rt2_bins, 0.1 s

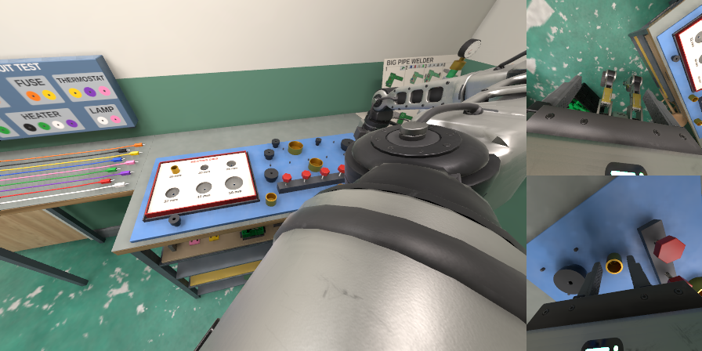R 104 -678 800, 0 -1 -100, -55 84 0, 44. L 360 136 1057, 0 0 -100, 0 -100 0, 110. Base. Head -53 46. Camera 88 -65 1215, 42 -56 -72, -80 -60 0

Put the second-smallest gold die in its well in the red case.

0 128 128 128 128 128 128 245 128 128 128 128 128 128 0 128 128 128 128 128
